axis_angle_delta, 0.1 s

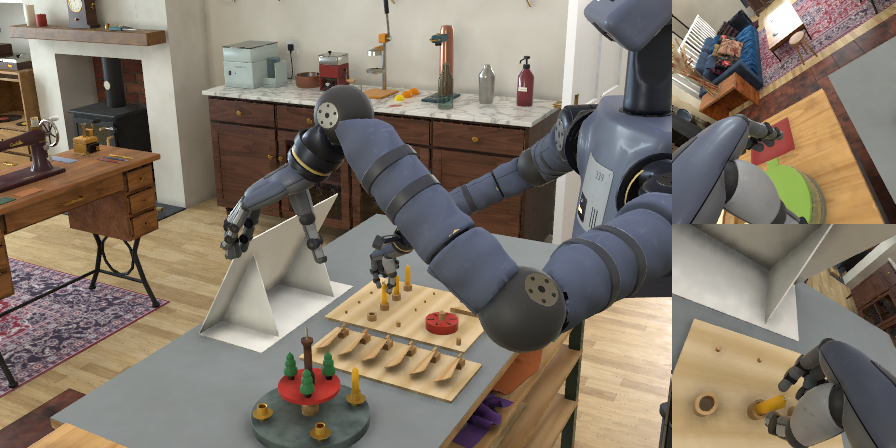R 434 -627 71, -1 -1 -100, 60 -80 0, 13, tips 15 27 124, 15 67 125, 7 43 74, -10 40 66, -21 39 59. L 610 225 521, 0 0 -100, -94 34 0, 96, tips 15 12 123, 21 -106 124, 4 -106 125, -13 -107 122, -28 -104 102. Base. Camera 511 1235 930, 2 -94 -35, -100 -1 -3

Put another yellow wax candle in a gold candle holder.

right position: 0.0 0.1 -0.3; rotation: -0.83 -0.55 -0.05 0.1; gripper: 0.8; thumb: 0.0 0.4 0.0; index: 0.0 -0.4 0.0; middle: 0.0 0.0 0.0; ring: 0.0 0.0 0.0; little: 0.0 0.0 0.0
left position: 0.0 0.0 0.0
base: 0.0 0.0 0.0
